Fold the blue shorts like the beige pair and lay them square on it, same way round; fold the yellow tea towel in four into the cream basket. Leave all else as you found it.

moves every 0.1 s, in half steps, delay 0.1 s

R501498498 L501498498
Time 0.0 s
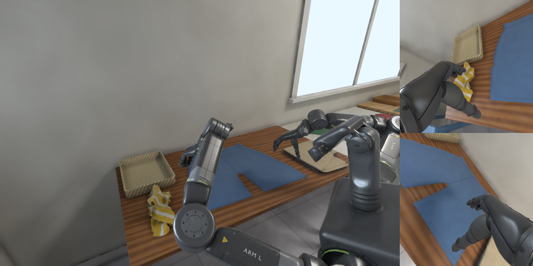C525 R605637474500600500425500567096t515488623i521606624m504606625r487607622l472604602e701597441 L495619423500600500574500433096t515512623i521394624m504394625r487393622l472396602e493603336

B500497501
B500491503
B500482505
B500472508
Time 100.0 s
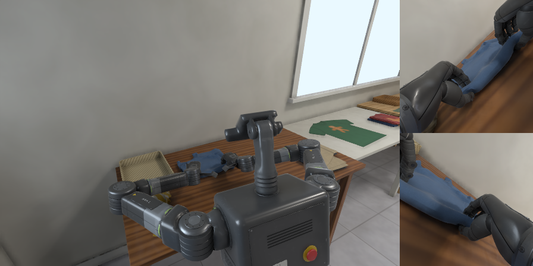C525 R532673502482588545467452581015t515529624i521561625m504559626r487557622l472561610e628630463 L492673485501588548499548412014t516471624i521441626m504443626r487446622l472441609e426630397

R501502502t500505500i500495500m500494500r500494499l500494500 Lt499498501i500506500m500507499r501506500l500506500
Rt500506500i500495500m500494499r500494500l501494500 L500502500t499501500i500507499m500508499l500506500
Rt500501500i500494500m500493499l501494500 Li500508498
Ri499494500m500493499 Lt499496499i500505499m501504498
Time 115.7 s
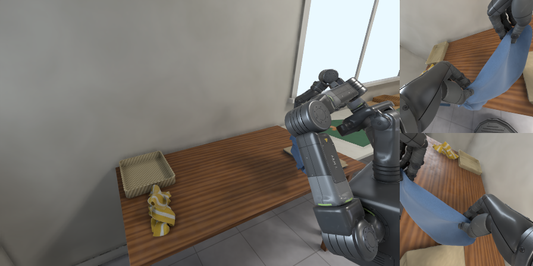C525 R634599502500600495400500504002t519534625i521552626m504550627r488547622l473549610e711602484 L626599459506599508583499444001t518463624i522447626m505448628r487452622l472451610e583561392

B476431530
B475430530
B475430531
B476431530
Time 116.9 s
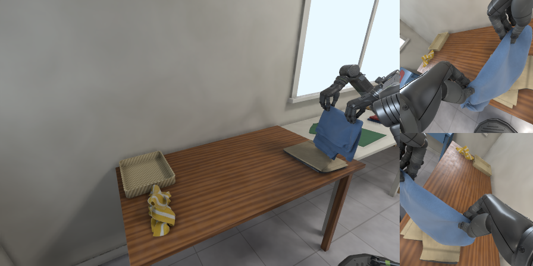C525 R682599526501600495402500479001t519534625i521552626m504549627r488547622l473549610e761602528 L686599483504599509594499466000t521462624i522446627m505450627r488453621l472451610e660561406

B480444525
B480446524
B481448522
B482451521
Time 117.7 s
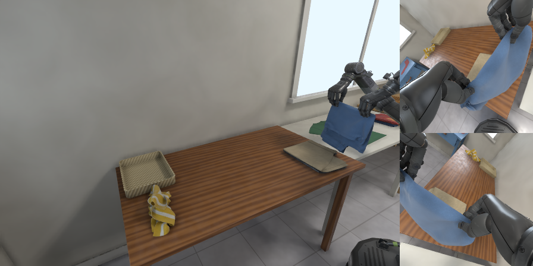C525 R704599543502600495406500466001t519535625i521552626m504549627r488547622l473549610e781602555 L713599500502599510598500479000t521462624i521446627m505450627r488453621l472451610e697561421

B488468514
B489472512
B491475511
B492480509
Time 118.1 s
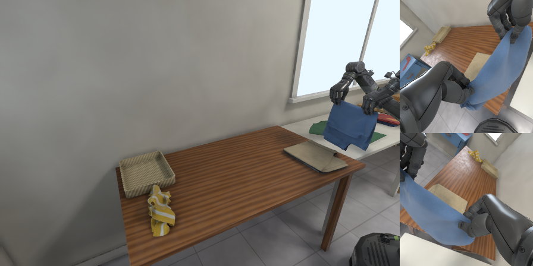C525 R711599549502600495407500462001t519535625i521552626m504549627r488547622l473549610e787602564 L721599506502599510599500483000t521462624i521446627m505450627r488453621l472451610e709561427

B494484507
B495488505
B497492504
B499496502
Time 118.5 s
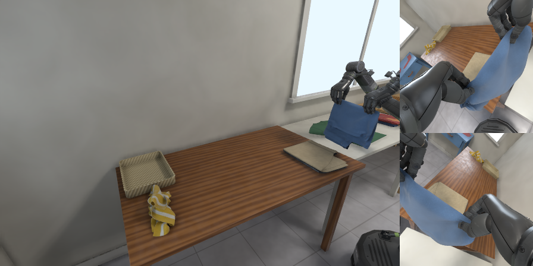C525 R714599552502600495408500460001t519535625i521552626m504549627r488547622l473549610e790602569 L725599510502599510599499485000t521462624i521446627m505450627r488453621l472451610e715561430

hold
hold
hold
hold
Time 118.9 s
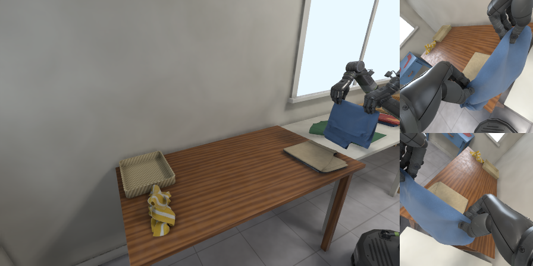C525 R714599552502600495408500460001t519535625i521552626m504549627r488547622l473549610e790602570 L726599510502599510599499486000t521462624i521446627m505450627r488453621l472451610e716561430

hold
hold
hold
hold
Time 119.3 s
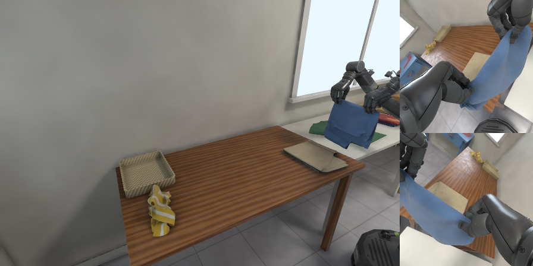C525 R714599553502600495408500460001t519535625i521552626m504549627r488547622l473549610e791602570 L726599510502599510599500486000t521462624i521446627m505450627r488453621l472451610e716561431

hold
hold
hold
hold
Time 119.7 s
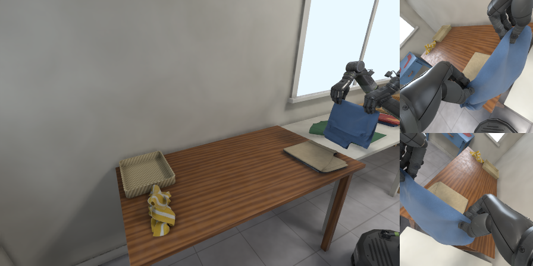C525 R714599552502600495408500460001t519535625i521552626m504549627r488547622l473549610e791602570 L726599510502599510599499486000t521462624i521446627m505450627r488453621l472451610e716561431

hold
hold
hold
hold
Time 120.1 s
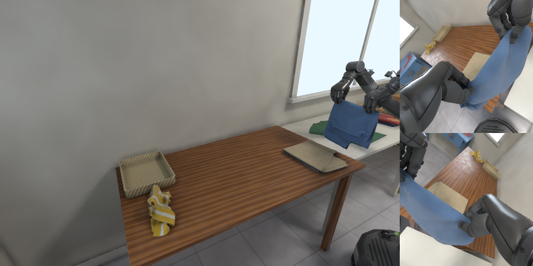C525 R714599552502600495408500460001t519535625i521552626m504549627r488547622l473549610e791602570 L726599510502599510599499486000t521462624i521446627m505450627r488453621l472451610e716561431

hold
hold
hold
hold
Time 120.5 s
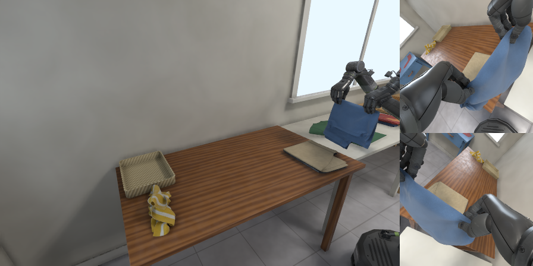C525 R714599552502600495408500460001t519535625i521552626m504549627r488547622l473549610e791602570 L726599510502599510599499486000t521462624i521446627m505450627r488453621l472451610e716561431

hold
hold
hold
hold
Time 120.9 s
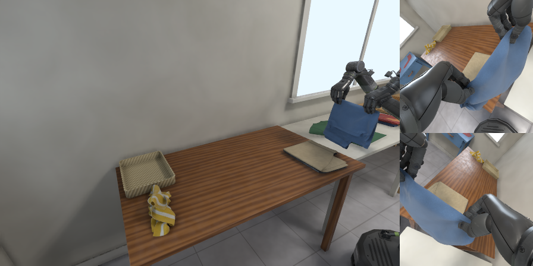C525 R714599552502600495408500460001t519535625i521552626m504549627r488547622l473549610e791602570 L726599510502599510599499486000t521462624i521446627m505450627r488453621l472451610e716561431

hold
B503499502
B513494509
B526488517
B532485520
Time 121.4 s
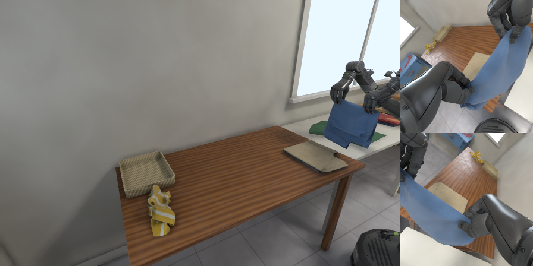C525 R713598552502600496409500459001t519535625i521552626m504549627r488547622l473549610e788602571 L725599510501599510599500487000t521462624i521446627m505450627r488453621l472451610e715561431

B527488516
B513494508
hold
hold
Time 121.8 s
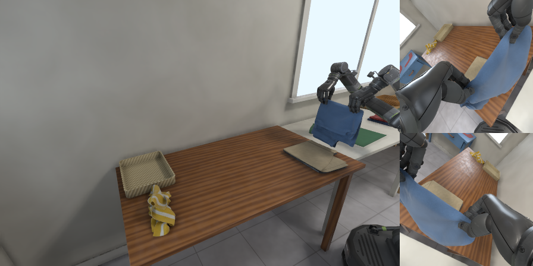C525 R697601561503600495411501455001t520535625i521552626m504549627r488547622l473549610e775602580 L711601519502600509600499491000t521462624i522446627m505450627r488453621l472451610e708561437

hold
hold
hold
hold
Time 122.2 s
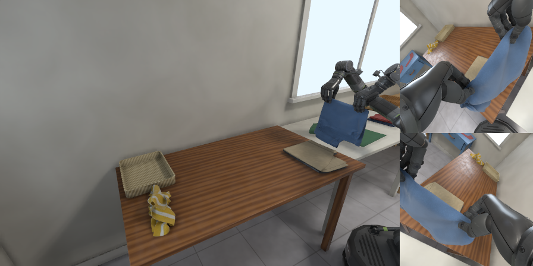C525 R701599557502600496411500455001t520535625i521552626m504549627r488547622l473549610e776602579 L715599516501599510600500491000t521462624i522446627m505450627r488453621l472451610e708561436

hold
hold
hold
hold
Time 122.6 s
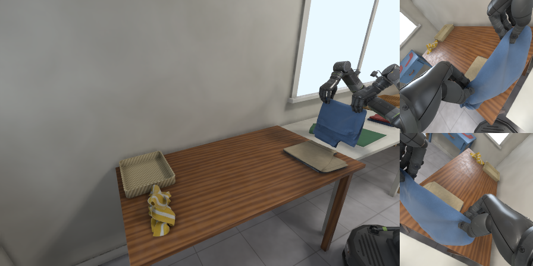C525 R700599558502600496411500455001t520535625i521552626m504549627r488547622l473549610e775602580 L714599517501599510600500491000t521462624i521446627m505450627r488453621l472451610e708561436

hold
hold
hold
hold
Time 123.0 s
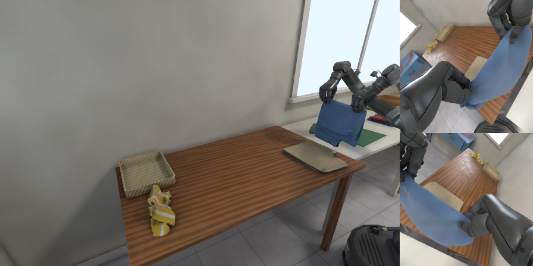C525 R700599558502600495411500455001t520535625i521552626m504549627r488547622l473549610e775602580 L714600517501600510600499491000t521462624i521446627m505450627r488453621l472451610e708561437

hold
R501496496
hold
hold
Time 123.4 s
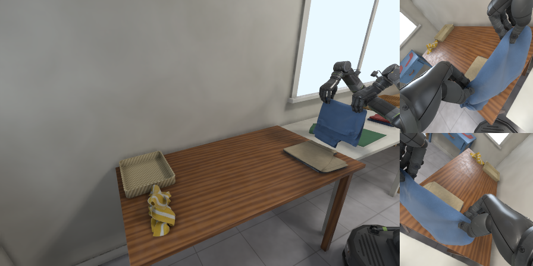C525 R700599558502600496411500455001t520535625i521552626m504549627r488547622l473549610e775602580 L714599517501599510600500491000t521462624i521446627m505450627r488453621l472451610e708561437

hold
hold
hold
hold
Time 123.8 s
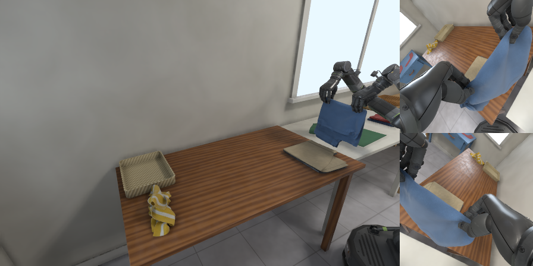C525 R700599558502600495411500455001t520535625i521552626m504549627r488547622l473549610e775602580 L714599517501599510600499491000t521462624i521446627m505450627r488453621l472451610e708561437

hold
hold
hold
hold
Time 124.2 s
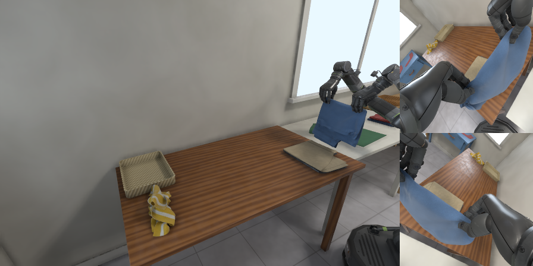C525 R700599558502600496411500455001t520535625i521552626m504549627r488547622l473549610e775602580 L714599517501599510600499491000t521462624i521446627m505450627r488453621l472451610e708561437

hold
hold
hold
hold
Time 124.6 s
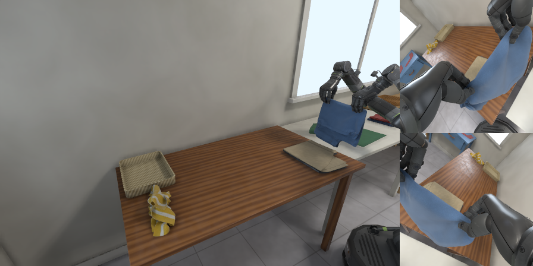C525 R700599558502600495411500455001t520535625i521552626m504549627r488547622l473549610e775602580 L714599517501599510600499491000t521462624i521446627m505450627r488453621l472451610e708561437

hold
hold
hold
hold
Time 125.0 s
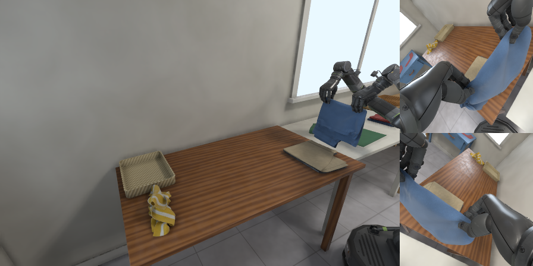C525 R700599558502600495411500455001t520535625i521552626m504549627r488547622l473549610e775602580 L714599517501599510600499491000t521462624i521446627m505450627r488453621l472451610e708561437

hold
hold
hold
hold
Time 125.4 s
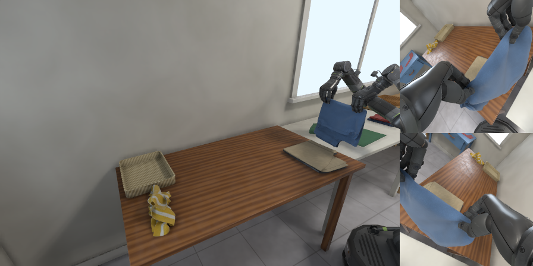C525 R700599558502600495411500455001t520535625i521552626m504549627r488547622l473549610e775602580 L714599517501599510600499491000t521462624i521446627m505450627r488453621l472451610e708561437

hold
hold
hold
hold
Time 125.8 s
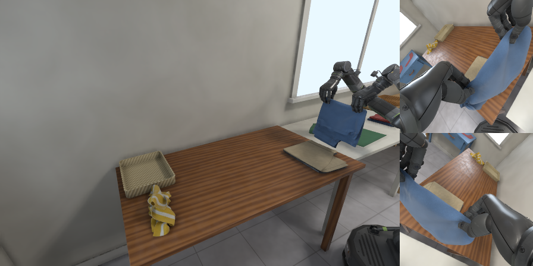C525 R700599558502600495411500455001t520535625i521552626m504549627r488547622l473549610e775602580 L714599517501599510600499491000t521462624i521446627m505450627r488453621l472451610e708561437

hold
hold
hold
hold
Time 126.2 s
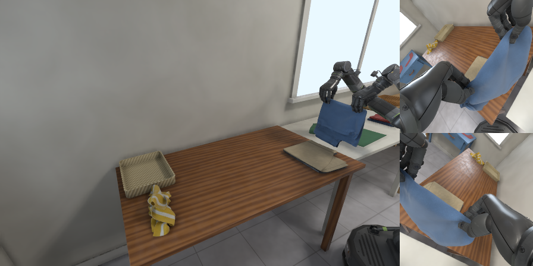C525 R700599558502600495411500455001t520535625i521552626m504549627r488547622l473549610e775602580 L714599517501599510600499491000t521462624i521446627m505450627r488453621l472451610e708561437

hold
hold
hold
hold
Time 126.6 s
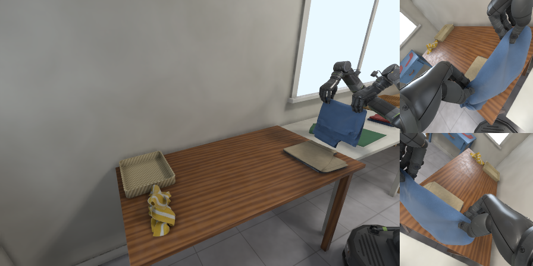C525 R700599558502600495411500455001t520535625i521552626m504549627r488547622l473549610e775602580 L714599517501599510600499491000t521462624i521446627m505450627r488453621l472451610e708561437

hold
hold
hold
R504496501 L506496500
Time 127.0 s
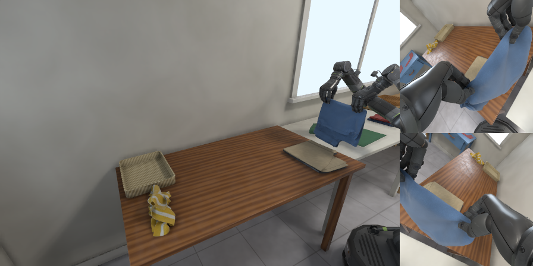C525 R700599558502600495411500455001t520535625i521552626m504549627r488547622l473549610e775602580 L714599517501599510600499491000t521462624i521446627m505450627r488453621l472451610e708561437

R507498504500498500500 L512498503
R511498507 L519498507500498500500
R510500509500498500500 L522498510
R510502509500496500500 L524500511500498500500
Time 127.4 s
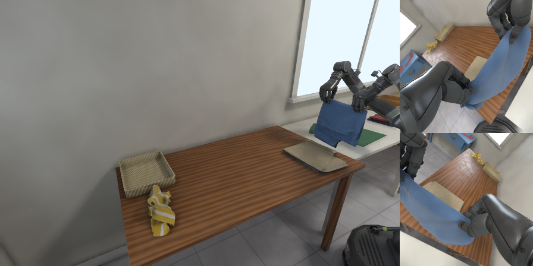C525 R701599559502600495411500454001t520535625i521552626m504549627r488547622l473549610e776603580 L716600518501599510600499491000t521462624i522446627m505450627r488453621l472451610e709561438

R510506509 L524502511500498500500
R507508506500496500500 L522504510502496501500
R503510503501496498500 L520504510502496501500
R495512496 L515506506500496500500
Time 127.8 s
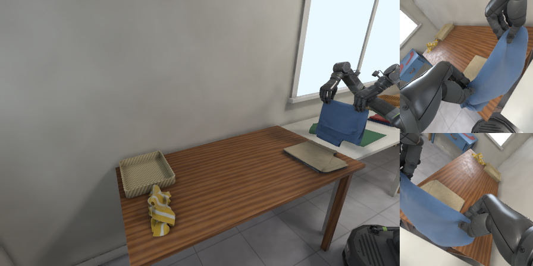C525 R702601561502600495412500452001t520535625i521552626m504549627r488547622l473549610e778604581 L720600521501599510600500493000t521462624i522446627m505450627r488453621l472451610e713561442

R488518491 L508508502500496500500
R481522486502500499500 L497514495
R477522485 L489518489500498500500
R477518485501500496500 L479522486
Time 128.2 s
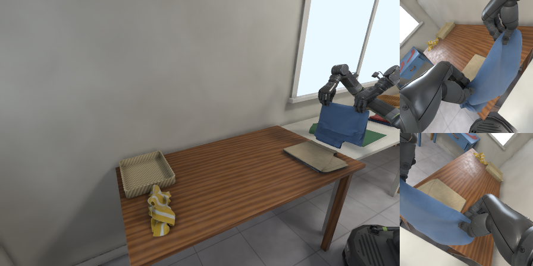C525 R701605561503600496413501451001t520535625i521552626m504549627r488547622l473549610e777606581 L721602522500599510600500496000t521462624i522446627m505450627r488453621l472451610e714562444

R477518485501500496500 L478524484500498500500
R479516486 L476522483502498499500
R479516486502500499500 L477520485
R481516486 L477518485502498499500e481502486
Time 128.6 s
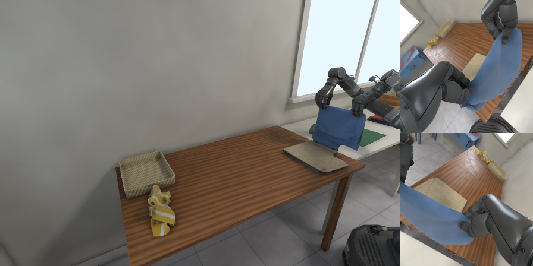C525 R696609558506600497413503451001t520535625i521552626m504549627r488547622l473549610e773607580 L717608520501599511600500497000t521462624i522446627m505450627r488453621l472451610e709563441

R479516486503498497500 L479518486502498499500
R479516486 L478518484503498497500
R479514486 L477518485
R479516486501500498500 L477518485
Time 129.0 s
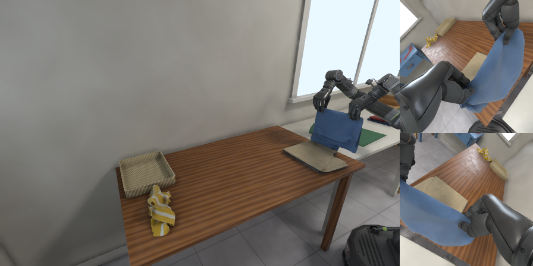C525 R692613556507600498413505451001t520535625i521552626m504549627r488547622l473549610e770607580 L712612518502599513600498498000t521462624i522446627m505450627r488453621l472451610e705563438

R479516486501500496500 L479518486501500498500
R479518486503500497500 L478518484503500497500
R480516488 L478518484503498497500
R481516486502500499500 L479518486
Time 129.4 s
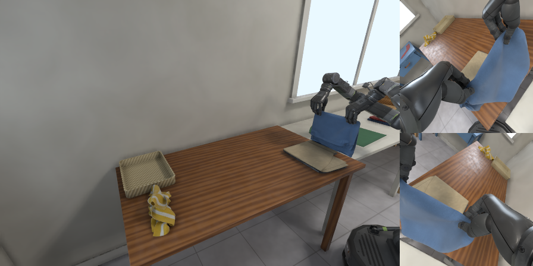C525 R687617554509600499413507451001t520535625i521552626m504549627r488547622l473549610e767608579 L708616515504599513600497498000t521462624i522446627m505450627r488453621l472451610e700565435

R481516486501500496500e485498494 L481520486502498499500
R480518488 L479520486
R480518488503500497500 L477520485502498499500
R481518486 L479522486
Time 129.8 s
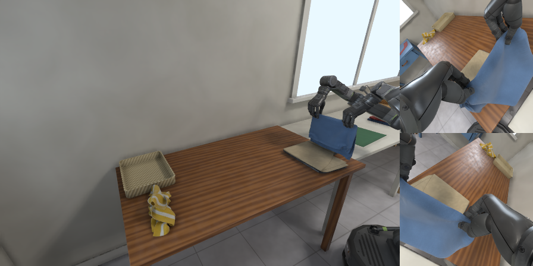C525 R683621552511599500413510451001t520535625i521552626m504549627r488547622l473549610e764608578 L703620513505599515600496499000t521462624i522446627m505450627r488453621l472451610e696567432

R481520486 L479522486501498498500
R482518489501500498500 L481520486502498499500
R485516488501500496500 L483518487
R486514490 L485518488
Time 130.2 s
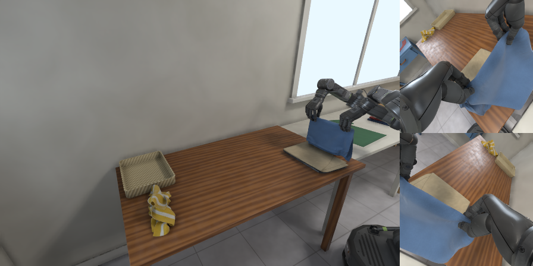C525 R679625550512599501414511451001t520535625i521552626m504549627r488547622l473549610e761609577 L699625511506599516600494500000t521462624i522446627m505450627r488453621l472451610e692569430

R488512491 L485514488501498498500
R489510493502500499500 L488512491e492504492
R492508492 L489510493
R494506492 L493508494
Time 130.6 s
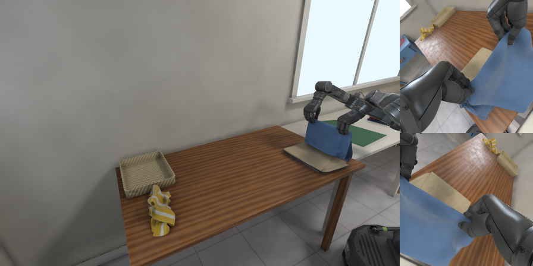C525 R677628549514599502414513451001t520535625i521552626m504549627r488547622l473549610e758610576 L696628510507598517600493501000t521462624i522446627m505450627r488453621l472451610e689571428

R495504495 L495504495
hold
hold
L501498496
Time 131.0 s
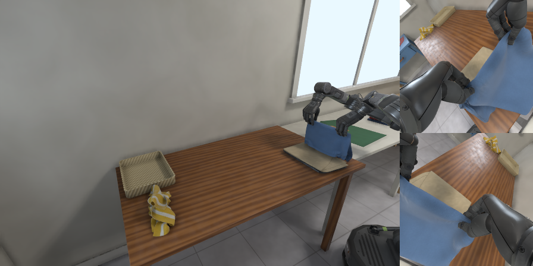C525 R676630548514599502414514451001t520535625i521552626m504549627r488547622l473549610e757610575 L695630509506598517600493501000t521462624i522446627m505450627r488453621l472451610e689571427

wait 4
R501496496
hold
L501496496502500501500
hold
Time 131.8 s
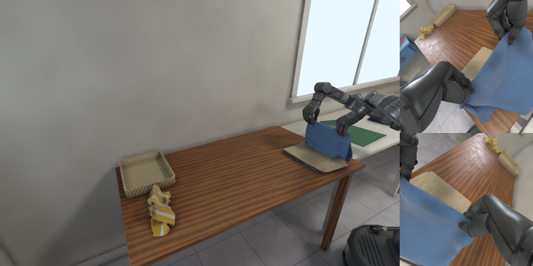C525 R676630548514599502414514451001t520535625i521552626m504549627r488547622l473549610e757610575 L695630509506598517600493501000t521462624i522446627m505450627r488453621l472451610e689571427

hold
R501498496
hold
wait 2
R497496495501500498500 L497498495501500498500
